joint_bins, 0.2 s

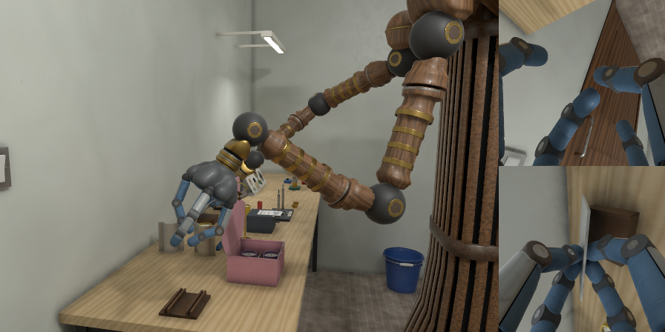R joints 44 72 -123 80 17 -36 -47, 869 -292 97, 70 0 -72, -51 70 -49, 5, tips 0 -10 178, 17 1 175, 1 14 176, -11 -1 179. L joints 31 12 -2 113 0 -89 -13, 662 557 239, 51 28 -82, -81 -17 -56, 0, tips 0 33 179, 65 0 179, 0 13 156, -85 0 179. Torso joints 525. Base. Camera 321 1361 514, 22 -97 -14, -97 -22 0

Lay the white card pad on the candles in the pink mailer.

129 135 129 135 134 125 126 0 128 128 128 128 128 128 128 128 128 128 128 128 128 128 128 128 128 128 128 1 128 128 128 128 128 128 128 128 128 128 128 128 128 128 128 128
